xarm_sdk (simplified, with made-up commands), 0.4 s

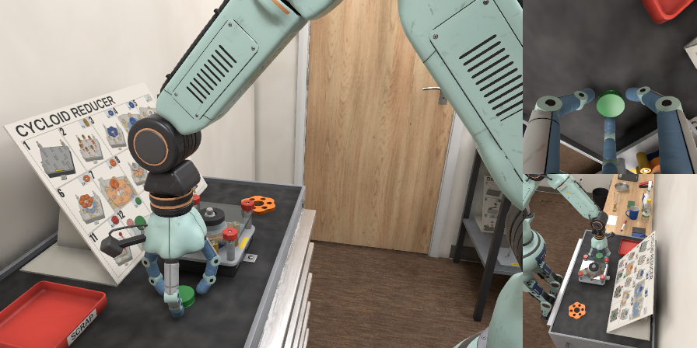R 466 -34 975, 0 -1 -100, 27 -96 1, 52, tips 0 -33 146, 30 17 147, -29 17 146. Base. Camera 222 431 1380, 22 -90 -37, -97 -24 0
arm.set_servo_cartesian([466.4, -33.6, 975.4, 179.7, 0.2, 15.6])
arm.set_gripper_position(310)
arm.move_thumb(0.0, -33.4, 146.0)
arm.move_index(30.2, 17.4, 146.7)
arm.move_middle(-29.0, 16.7, 146.2)
base.move(0.0, 0.0, 0.0)

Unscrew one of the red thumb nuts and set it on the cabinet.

arm.set_servo_cartesian([463.0, -46.4, 1021.6, 179.7, 0.2, 7.5])
arm.set_gripper_position(308)
arm.move_thumb(0.0, -33.4, 147.0)
arm.move_index(30.0, 17.2, 147.0)
arm.move_middle(-29.2, 16.7, 146.2)
